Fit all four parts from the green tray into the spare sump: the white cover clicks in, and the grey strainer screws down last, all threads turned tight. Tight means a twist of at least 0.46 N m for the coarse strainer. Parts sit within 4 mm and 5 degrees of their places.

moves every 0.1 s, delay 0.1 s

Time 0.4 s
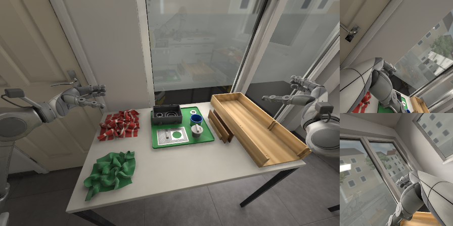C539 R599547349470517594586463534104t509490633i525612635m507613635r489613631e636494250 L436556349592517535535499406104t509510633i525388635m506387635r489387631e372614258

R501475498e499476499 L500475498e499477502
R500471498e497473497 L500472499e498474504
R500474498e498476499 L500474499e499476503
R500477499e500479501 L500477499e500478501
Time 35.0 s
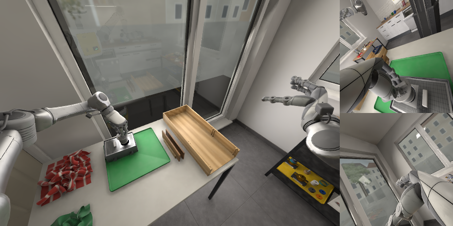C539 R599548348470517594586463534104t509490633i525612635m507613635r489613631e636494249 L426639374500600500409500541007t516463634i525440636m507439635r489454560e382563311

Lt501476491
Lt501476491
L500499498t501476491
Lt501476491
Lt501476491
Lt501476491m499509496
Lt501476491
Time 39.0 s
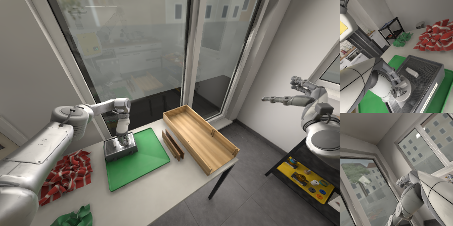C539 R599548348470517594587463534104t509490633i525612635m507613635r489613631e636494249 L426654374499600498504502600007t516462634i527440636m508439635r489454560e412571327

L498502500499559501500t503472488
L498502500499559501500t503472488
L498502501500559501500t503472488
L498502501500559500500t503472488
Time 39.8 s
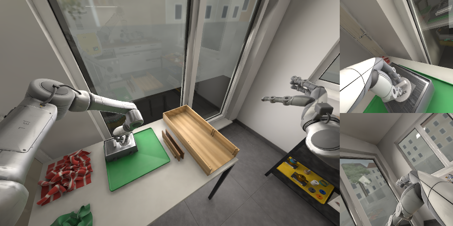C539 R599548348470517594586463534104t509490633i525612635m507613635r489613631e636494250 L426654375498600502600503494007t516463634i527440635m507439635r489454560e408548329

L500502501500520500500t503472488m498511495
L500502501500520500500t503472488
L500502501500520500500t503472488
L500503501500528500500t503472488
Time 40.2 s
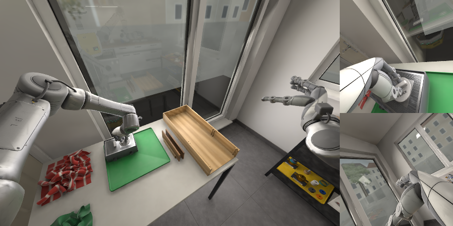C539 R599548348470517594586463534104t509490633i525612635m507613635r489613631e636494250 L426654375498600502592503462007t516463634i527440635m506439635r489454560e405542327

L500504502500543500500t503472488
L500505502500554500500t503472488m500510495
L501506501500559499500t503471488
L501508500500559499500t503471488m500509496e464498479
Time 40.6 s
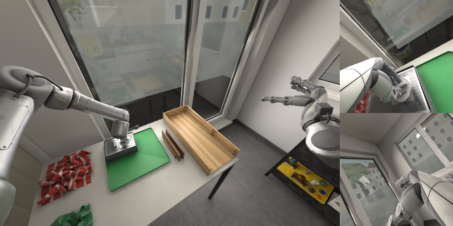C539 R599548348470517594586463534104t509490633i525612635m507613635r489613631e636494250 L426655376499600503556503417007t516464634i527441635m506440634r489454560e399537324

L502509499500559499500t503471488e456511473
L501510499500559500500t503470488i496515494m500512494e466513478
L501510499500560500500t503470488e494502496
L502510499501555499500t503470488
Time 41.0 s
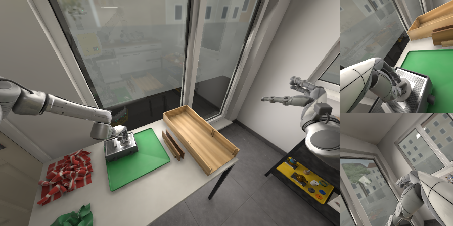C539 R599548349470517594586463534104t509490633i525612635m507613635r489613631e637494251 L427655376502600502466502406007t516464634i526440636m507441634r489454560e386534316

L502509499501546499500t503470487m499510494
L501509499500536500500t503469487
L500509498500527501500t504469487
L499509498500518500500t504468487
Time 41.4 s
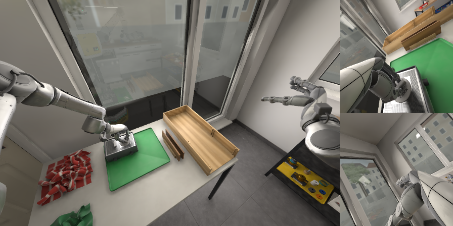C539 R599548349470517594586463534104t509490633i525612635m507613635r489613631e636494250 L427655376503600501424503435007t516465634i525438636m506444633r489454560e394531321

L499509498500510500500t504469487
Lt504469487
Lt504469487
Lt504469487
L500509499500500501500t502484495i499510497m500504498
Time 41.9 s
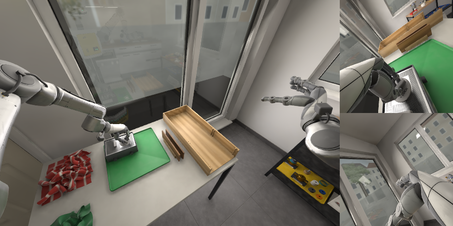C539 R599548349470517594586463534104t509490633i525612635m507613635r489613631e636494250 L427655376504600501421503439008t516464634i525438636m506444633r489454560e394532321

L500508499500493501500t500499500i500501500m500501500
L500505499500489500500t500501500i500499500m500499500
L500501499500490500500i500498500
L500491499500493500500t500500499i500498500m500499499
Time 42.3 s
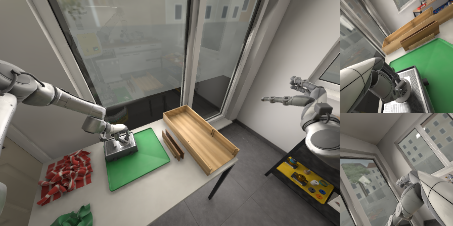C539 R599548348470517594586463534104t509490633i525612635m507613635r489613631e636494250 L427655375503600501430503428011t516467634i525437636m506442633r489454560e393531319

L500478498t500500499i500498500m500499500
L500466494500496500500t500503500i500495500m500495500r500500501
L502462485500492500500t499507500i500490499m500488501r500502505
L502463474500483501500t498509501i500489500m500485502r500503507
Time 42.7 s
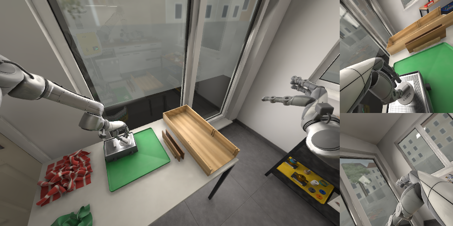C539 R599548348470517594586463534104t509490633i525612635m507613635r489613631e636494249 L428643372503600501437503423019t515470634i525432636m506437633r489454561e391519314

L504466462499474501500t498510501i500488500m500484502r500503507
L503472458498471501500t499508500i501492500m500489501r500501506e457496460
L502478463498476501500t499504500r500500504
L501486475499484501500t500501500m501497500
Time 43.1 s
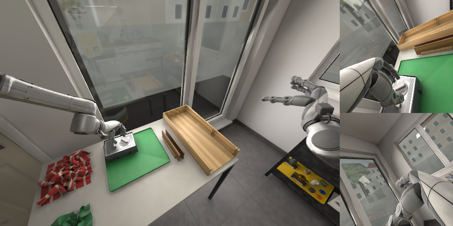C539 R599548348470517594586463534104t509490633i525612635m507613635r489613631e636494249 L429632359501600501466501406042t514480634i525421636m506421635r489457569e378515303

L501494489t500499500
Lr500500501
hold
hold
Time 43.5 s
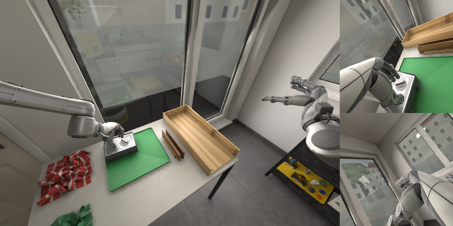C539 R599548348470517594586463534104t509490633i525612635m507613635r489613631e636494249 L429629355500600500475500403043t514479634i526420636m507420635r489457571e373516297

hold
hold
hold
L500500499
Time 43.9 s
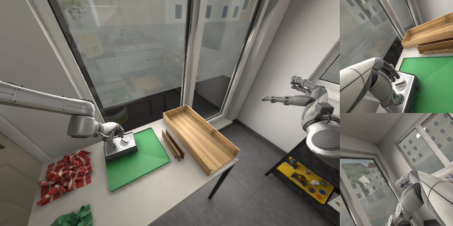C539 R599548348470517594586463534104t509490633i525612635m507613635r489613631e636494249 L429629355500600500475500403043t514479634i526420636m507420635r489457571e373516297

hold
hold
hold
hold
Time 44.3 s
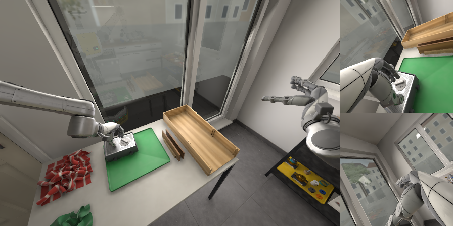C539 R599548348470517594586463534104t509490633i525612635m507613635r489613631e636494249 L429630355500600500475500403043t514479634i526420636m507420635r489457571e373516297

hold
hold
hold
hold
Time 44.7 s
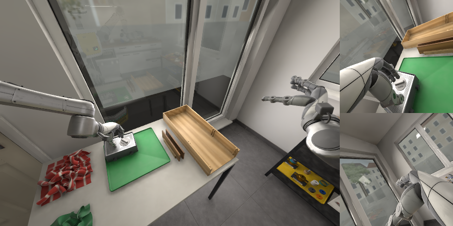C539 R599548348470517594586463534104t509490633i525612635m507613635r489613631e636494249 L429630355500600500475500403043t514479634i526420636m507420635r489457571e373516297

done
